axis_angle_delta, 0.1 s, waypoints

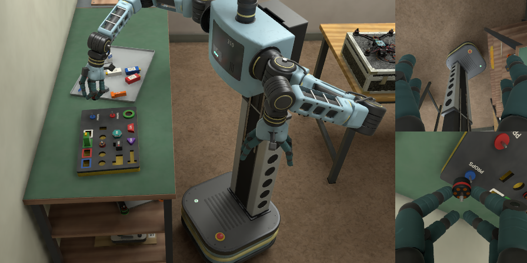R 539 -301 976, 32 8 -94, -26 97 0, 20, tips 19 -17 131, 19 19 131, -19 10 129, -19 -10 129. L 235 421 1173, 0 0 -100, 80 -60 0, 112, tips 19 66 131, 19 -66 131, -19 -66 131, -19 66 131. Base. Camera 821 1028 2046, -36 -62 -70, -88 48 3

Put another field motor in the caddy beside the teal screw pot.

right position: 2.0 9.3 0.0; rotation: 0.20 -0.10 -0.98 2.5; gripper: 0.5; thumb: 0.0 0.5 -0.1; index: 0.0 -0.9 -0.2; middle: 0.0 0.0 0.0; ring: 0.0 0.0 0.0
left position: 0.0 0.0 0.0; rotation: -0.97 -0.21 0.13 0.1
base: 0.0 0.0 0.0
